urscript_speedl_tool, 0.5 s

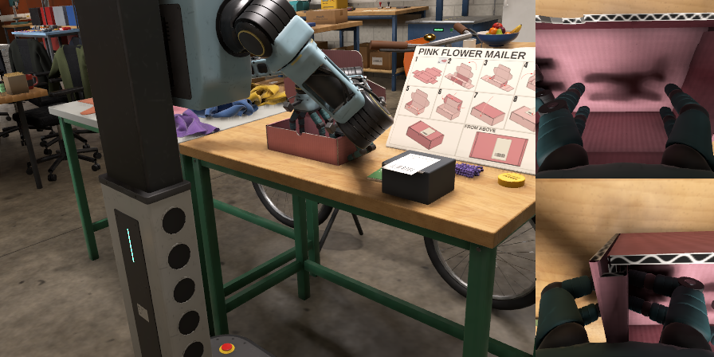R 192 466 1344, 1 100 0, -68 0 73, 4, tips 19 -12 107, 19 8 107, -19 8 107, -19 -12 107. L 100 421 1475, 9 99 8, -68 0 73, 104, tips 19 60 131, 19 -60 131, -19 -60 131, -19 60 131. Base. Camera 1282, -3 35 94, 100 7 0

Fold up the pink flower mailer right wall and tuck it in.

speedl(in_tool([-0.002, -0.001, 0.002, 0.00, 0.00, 0.00]), a=5) # right
rq_move(255) # right
set_thumb([0.000, 0.000, 0.000]) # right
set_index([0.000, 0.000, 0.000]) # right
set_middle([0.000, 0.000, 0.000]) # right
set_ring([0.000, 0.000, 0.000]) # right
speedl(in_tool([-0.002, -0.001, 0.002, 0.00, 0.00, 0.00]), a=5) # left
rq_move(18) # left
set_thumb([0.000, 0.000, 0.000]) # left
set_index([0.000, 0.000, 0.000]) # left
set_middle([0.000, 0.000, 0.000]) # left
set_ring([0.000, 0.000, 0.000]) # left
set_base([0.000, 0.000, 0.000])
